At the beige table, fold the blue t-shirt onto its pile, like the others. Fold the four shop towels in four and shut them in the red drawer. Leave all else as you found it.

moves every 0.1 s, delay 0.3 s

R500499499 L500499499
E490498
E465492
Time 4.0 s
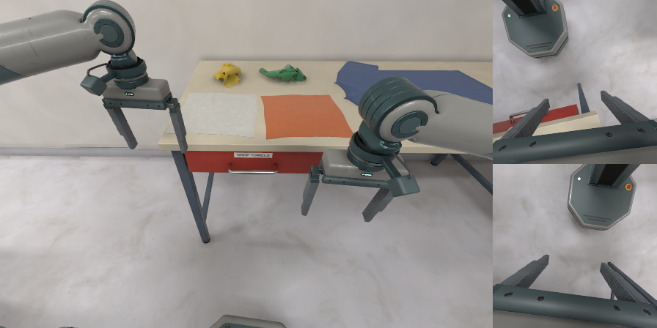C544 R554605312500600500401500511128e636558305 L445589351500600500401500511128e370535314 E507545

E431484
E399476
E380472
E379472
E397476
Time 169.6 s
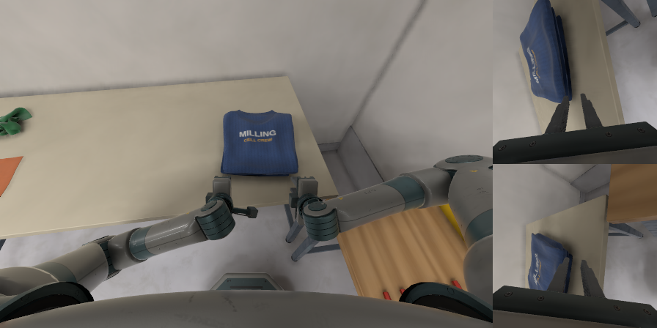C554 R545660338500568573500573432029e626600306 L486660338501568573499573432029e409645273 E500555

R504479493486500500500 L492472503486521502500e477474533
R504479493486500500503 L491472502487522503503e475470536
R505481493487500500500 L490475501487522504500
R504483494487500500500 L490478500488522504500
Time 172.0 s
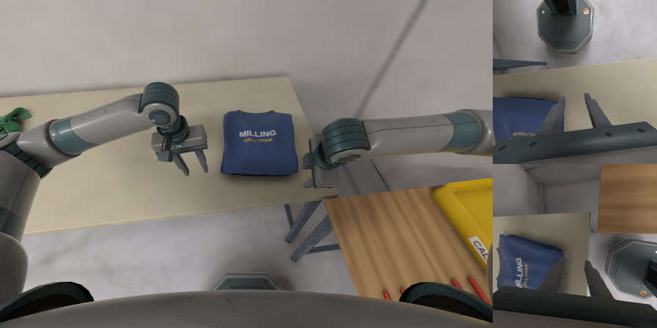C554 R550640333500596527501527404048e635570312 L463637336506600503401506486048e380589311 E500555

R502495498495500500500 L483497496499525503500
R501495497495500500503 L483497495500525502503
R501495498495500500500 L483497496500525501500
R501496498495500500500 L484498496500525500500
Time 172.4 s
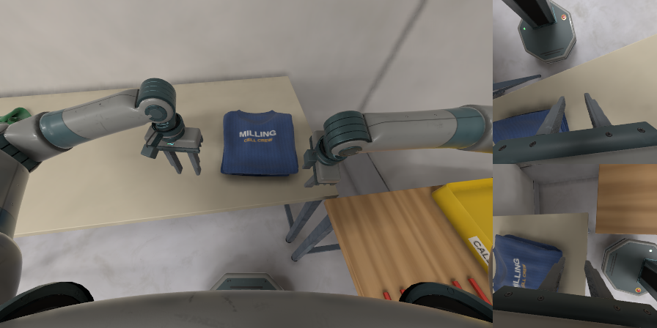C554 R551639332500597523501523403048e635569312 L458636335501600500401501513048e377584312 E500555

R501496498496500500500 L484498497500525500500
R502496498496500500500 L484498496500525500500
R502496498496500500500 L484498496500525500500
R502496498496500500500 L484498496500525500500
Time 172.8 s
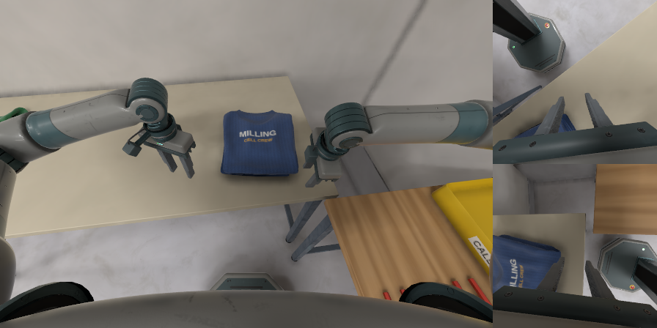C554 R551638332500598517500517402051e635567312 L453636334500600500408500539051e373582309 E500555

R501496498496500500500 L484498496500526500500
R501496498496500500500 L484498497500526500500
R501496498496500500500 L484498497500526500500
R502496498496500500500 L484498497500526500500
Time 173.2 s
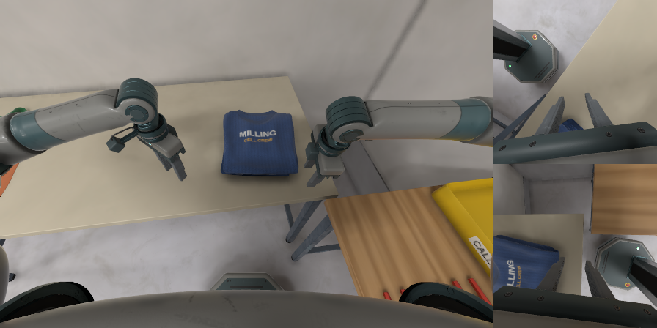C554 R552637332500599513501513401051e636566312 L448635333500600500421500562051e369579306 E500555

R502497498496500500500 L484498496500526500500
R502497498496500500500 L484498496500526500500
R502497498496500500500 L484499496500526500500
R502497498496500500500 L484499497500526500500
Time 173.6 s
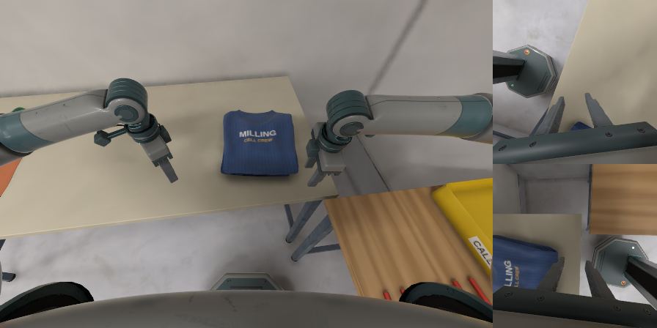C554 R552636332500600509501509400051e636565312 L443635333500600500441500581051e365577302 E500555

R502498498496500500500 L484499497501526500500
R502498499496500500500 L484499497501526500500
L485499497500524501500
R501498499498500500500 L487499497500521501500
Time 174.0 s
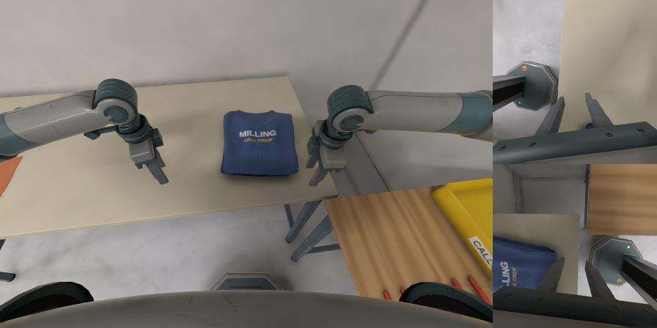C554 R553635331500600504501504400051e636564312 L438635332500600500466501594051e361575298 E500555

R501499499498500500500 L491499498500517500500
R501499499 L493499498500513500500
R501499499
hold
